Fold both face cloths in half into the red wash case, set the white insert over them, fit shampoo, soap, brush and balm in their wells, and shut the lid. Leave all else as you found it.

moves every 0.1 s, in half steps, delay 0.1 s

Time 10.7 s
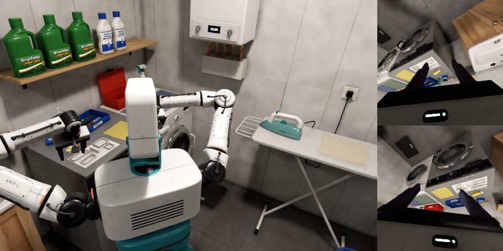C530 R451672532479582553407500463128e540613495 L377672475471587540420500441076e346618393

L501500503 B557497436
B561496432
B564495429
B566495426
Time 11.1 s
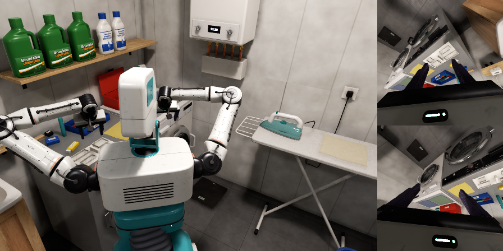C530 R470672558489582556402500482128e551613504 L386672517479587545410500457076e340618442

R502500501 B568495424
B570495422
B571495420
B572495419
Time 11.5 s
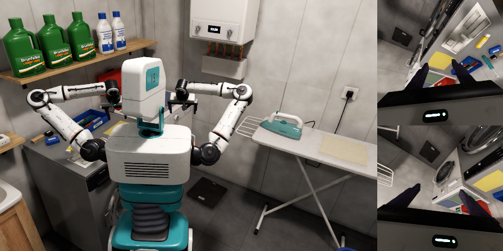C530 R499672583503582557400500505128e565613512 L408672563490587549402500479076e346618501

R503500499 B572495419
B572495420
B572495420
B570495422
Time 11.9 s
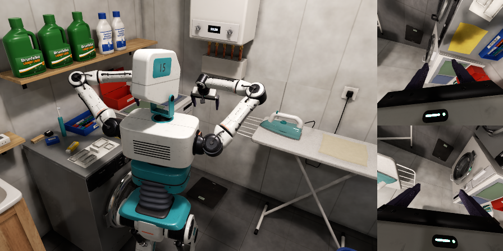C530 R535672602517582555404500530128e581613517 L442672605502587550400500504076e366618560

B568495424
B566495426
B564495428
B561496432
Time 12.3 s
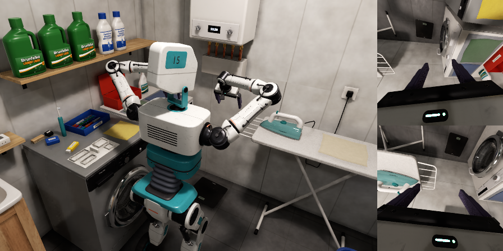C530 R573672611529582549414500551128e598613517 L483672636514587548404500528076e399618610

B558497436
B553497440
B549498445
B545498450
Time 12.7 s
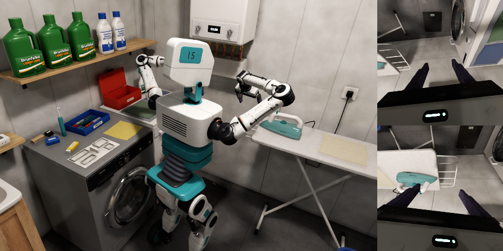C530 R606672612538582542426500567128e611613515 L523672654523587544411500546076e435618645

R497500501 L498500499 B540498455
B535499461
B529500467
R498498499 B524500474
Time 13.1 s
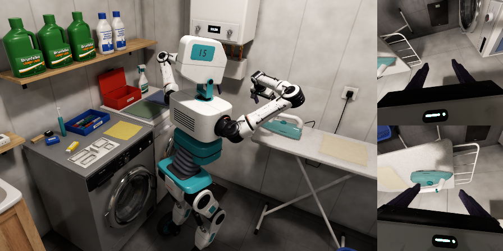C530 R629672609544582537436500577128e620613512 L552672662529587540419500558076e464618665

B518499480
L498498499 B512499486
R498498499 B506500493
R497498501 L496498501
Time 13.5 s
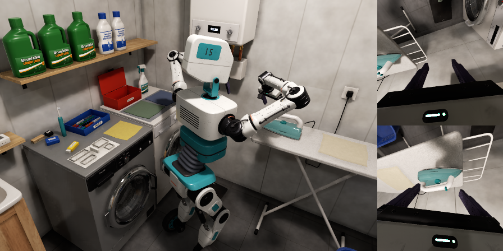C530 R639672606546582534441500581128e625613510 L566672664531587538423500563076e479618673

hold
hold
hold
hold
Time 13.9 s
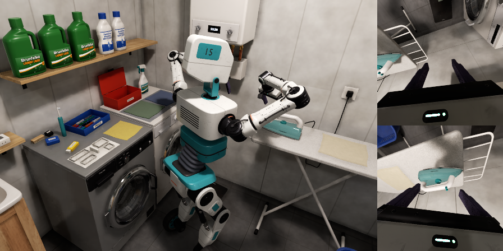C530 R639672606546582534442500581128e625612510 L566672664532587538423500564076e479618674

hold
hold
B501500503
B502500509
B503500516
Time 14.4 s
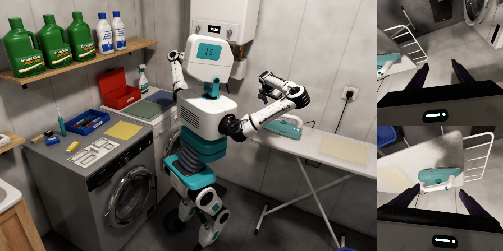C530 R639672607546582534441500581128e625612511 L566672664532587538423500563076e478618674

B505500522
R499500502 B506500527
L499500502 B508500533
B509500539
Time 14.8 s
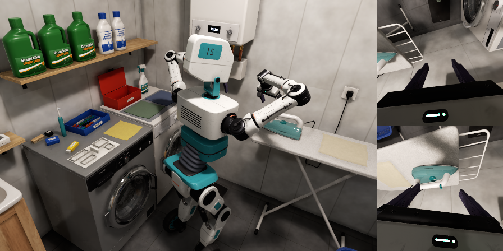C530 R637672615544582537436500577128e629612519 L561672669529587540419500558076e472618672

B510501545
B511501550
L498500499 B513501555
R499500502 B514500560
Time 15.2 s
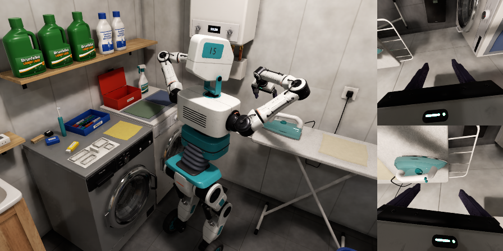C530 R631672634539582542427500568128e636612537 L548671676524587544412500547076e460619668

B514501564
B515501568
B516501571
B517501575
